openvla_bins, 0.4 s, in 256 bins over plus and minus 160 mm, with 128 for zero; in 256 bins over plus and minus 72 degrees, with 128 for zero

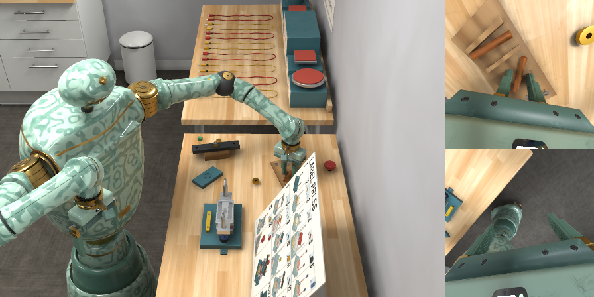R -315 223 1374, 3 79 61, -55 52 -65, 110. L 251 92 2043, 3 79 61, -83 -32 46, 30. Base. Camera 2147, -3 -79 -61

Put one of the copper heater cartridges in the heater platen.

128 128 128 128 128 128 255 128 129 128 128 128 128 1 128 128 128
